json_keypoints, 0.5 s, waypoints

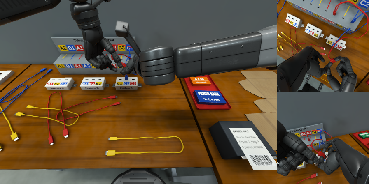R 539 52 165, 29 64 -71, 91 -41 0, 5, tips 20 32 107, 20 59 108, 6 45 62, -10 43 56, -22 42 51. L 514 80 196, -30 -64 -71, -29 -64 71, 10, tips 15 -29 124, 15 -65 126, 6 -44 74, -10 -40 66, -22 -39 60. Base. Head 0 36. Camera 201 0 423, 64 0 -76, 0 -100 0
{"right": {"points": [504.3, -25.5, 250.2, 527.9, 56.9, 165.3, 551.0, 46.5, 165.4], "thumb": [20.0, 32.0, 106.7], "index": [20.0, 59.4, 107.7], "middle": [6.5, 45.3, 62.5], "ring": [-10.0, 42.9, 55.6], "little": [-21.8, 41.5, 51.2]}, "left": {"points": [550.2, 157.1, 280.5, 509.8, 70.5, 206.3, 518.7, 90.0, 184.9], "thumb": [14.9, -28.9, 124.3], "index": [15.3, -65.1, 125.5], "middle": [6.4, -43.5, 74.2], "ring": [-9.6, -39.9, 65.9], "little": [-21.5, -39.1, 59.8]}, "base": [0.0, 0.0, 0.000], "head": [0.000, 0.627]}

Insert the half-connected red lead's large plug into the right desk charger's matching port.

{"right": {"points": [505.0, -25.2, 249.8, 530.2, 56.3, 164.8, 548.5, 48.3, 164.9], "thumb": [20.0, 39.5, 103.2], "index": [20.7, 49.1, 101.7], "middle": [6.5, 44.5, 63.0], "ring": [-10.1, 43.1, 55.1], "little": [-21.1, 40.7, 52.0]}, "left": {"points": [559.6, 151.0, 277.9, 519.4, 65.0, 203.1, 527.9, 83.5, 182.8], "thumb": [15.0, -31.4, 123.8], "index": [15.4, -62.0, 125.0], "middle": [6.4, -43.6, 74.4], "little": [-21.4, -39.1, 59.9]}, "base": [-0.8, 0.0, 0.000], "head": [-0.003, 0.627]}
